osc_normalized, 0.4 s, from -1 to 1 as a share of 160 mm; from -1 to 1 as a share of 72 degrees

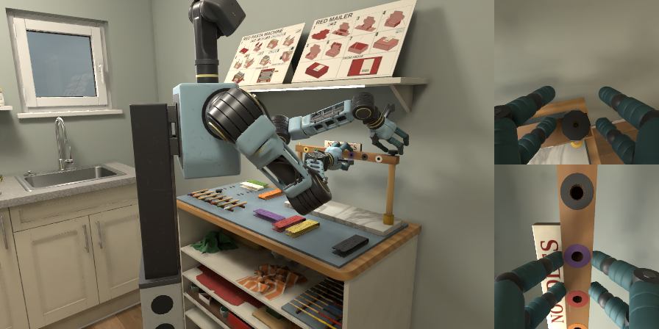R 600 184 1147, 86 50 1, 1 0 -100, 21, tips 19 -17 130, 19 19 131, -19 19 131, -19 -18 131. L 697 35 1194, 74 19 -64, 24 -97 -1, 42, tips 19 29 131, 19 -29 131, -19 -29 131, -19 29 131. Base. Camera -85 -911 1368, 25 95 -20, 96 -26 -2

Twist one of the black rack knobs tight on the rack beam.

[0.000, 0.000, 0.000, 0.000, 0.000, 0.000, 0.89, 0.000, 0.000, 0.006, 0.000, 0.000, 0.000, 0.000, 0.000, 0.000, 0.000, 0.000, -0.006, 0.003, 0.005, -0.007, -0.011, -0.002, 0.000, 0.47, 0.000, -0.030, -0.007, 0.000, 0.034, -0.006, 0.000, 0.037, -0.007, 0.000, -0.037, -0.007, 0.000, 0.000, 0.000]
